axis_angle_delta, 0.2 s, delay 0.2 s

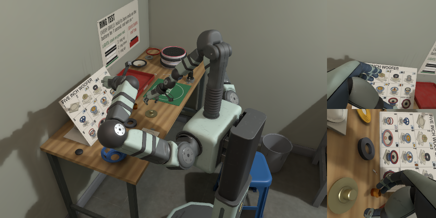R 554 -245 95, 30 -27 -91, 67 74 1, 41, tips 13 13 105, 20 66 106, 5 67 105, -8 34 56. L 507 73 432, 35 -80 -50, -90 -43 6, 81, tips 13 10 103, 18 -89 104, 3 -89 105, -11 -90 102. Base. Camera -284 829 1089, 45 -65 -61, -82 -57 1

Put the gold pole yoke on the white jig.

right position: 0.2 0.1 -5.3; rotation: 0.01 0.23 -0.97 0.6; gripper: 4.1; thumb: 0.0 0.0 0.0; index: 0.0 0.0 0.0; middle: 0.0 0.0 0.0; ring: -0.1 0.0 0.0
left position: 0.2 0.0 -0.1
base: 0.0 0.0 0.0
